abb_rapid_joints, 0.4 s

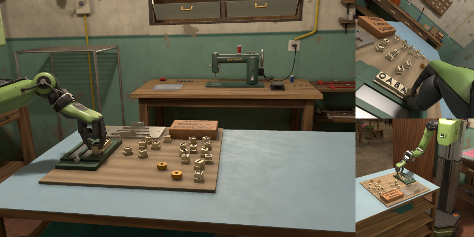R joints -9 24 116 -67 31, 452 -300 61, 12 -8 -99, 94 -33 14, 7, tips 15 31 124, 16 62 126, 6 43 71, -10 41 63. Torso joints 783. Base. Camera 576 -1283 407, 12 95 -27, 99 -13 -3
MoveAbsJ [-9.5,23.5,116.4,-66.5,31.2], vmax, fine, tool0;
g_MoveTo 7.3;
Set_thumb [15.0,30.5,124.2];
Set_index [15.9,62.1,125.6];
Set_middle [6.3,43.4,70.6];
Set_ring [-9.7,40.7,62.7];
Set_torso [783.4];
Set_base [0.0,0.0,0.0];

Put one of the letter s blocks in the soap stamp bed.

MoveAbsJ [-10.0,23.3,115.8,-65.3,31.4], vmax, fine, tool0;
g_MoveTo 0.0;
Set_thumb [15.6,34.4,123.4];
Set_index [16.3,58.4,124.7];
Set_middle [6.2,43.4,70.7];
Set_ring [-9.7,40.7,62.6];
